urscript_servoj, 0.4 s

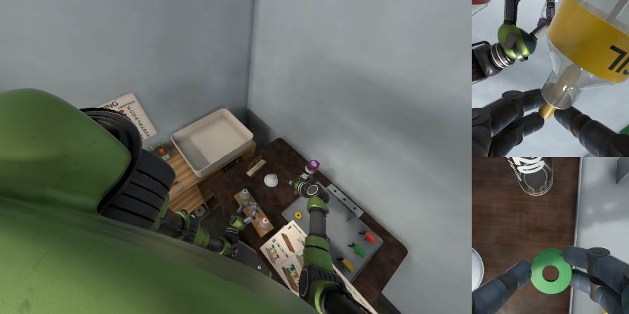R joints -11 6 73 38 -51 89, 569 -91 113, 33 -8 -94, -22 -98 0, 26, tips 0 -23 146, 12 19 145, -12 21 146. L joints -73 -8 40 -91 -91 86, 350 80 155, 89 -32 32, 42 84 -34, 7, tips 0 12 146, 12 -12 147, -12 -12 147. Torso joints 803. Base. Camera 92 34 1043, 45 26 -86, 50 -87 0
servoj([-0.1942, 0.1020, 1.2775, 0.6648, -0.8906, 1.5617]) # right
rq_move(202) # right
set_thumb([0.000, -0.023, 0.146]) # right
set_index([0.012, 0.019, 0.145]) # right
set_middle([-0.012, 0.021, 0.146]) # right
servoj([-1.2720, -0.1380, 0.6946, -1.5855, -1.5930, 1.5004]) # left
rq_move(241) # left
set_thumb([0.000, 0.012, 0.146]) # left
set_index([0.012, -0.012, 0.147]) # left
set_middle([-0.012, -0.012, 0.147]) # left
set_torso([0.803])
set_base([0.000, 0.000, 0.0000])

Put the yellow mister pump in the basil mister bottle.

rq_move(233) # right
set_thumb([0.000, -0.007, 0.140]) # right
set_index([0.012, 0.007, 0.141]) # right
set_middle([-0.012, 0.006, 0.140]) # right
servoj([-1.2734, -0.1334, 0.6855, -1.5823, -1.5923, 1.5046]) # left
rq_move(222) # left
set_thumb([0.000, 0.017, 0.146]) # left
set_index([0.012, -0.017, 0.147]) # left
set_middle([-0.012, -0.018, 0.147]) # left
set_base([0.000, 0.000, 0.0002])
